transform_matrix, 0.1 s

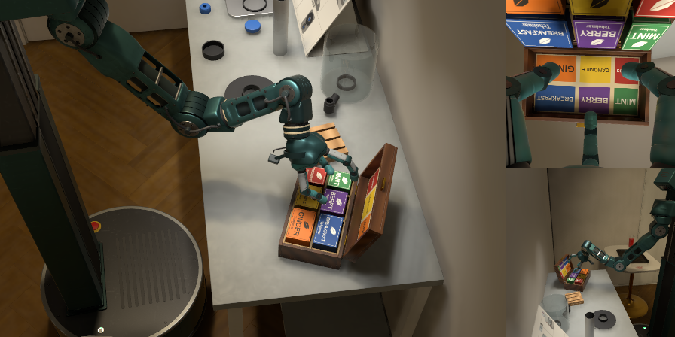R 584 -279 960, 56 -31 -77, 73 62 28, 83, tips 0 -50 153, 43 25 153, -43 25 152. Base. Camera 234 -1182 2253, 11 60 -79, 98 -19 -1
matrix: -0.395 0.731 0.557 0.584 0.720 0.622 -0.307 -0.279 -0.571 0.280 -0.772 0.960; gripper: 0.083; thumb: 0.000 -0.050 0.153; index: 0.043 0.025 0.153; middle: -0.043 0.025 0.152
base: 0.000 0.000 0.000

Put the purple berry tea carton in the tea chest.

matrix: -0.350 0.703 0.619 0.572 0.663 0.653 -0.366 -0.280 -0.661 0.283 -0.695 0.991; gripper: 0.082; index: 0.043 0.025 0.152
base: 0.000 0.000 -0.001
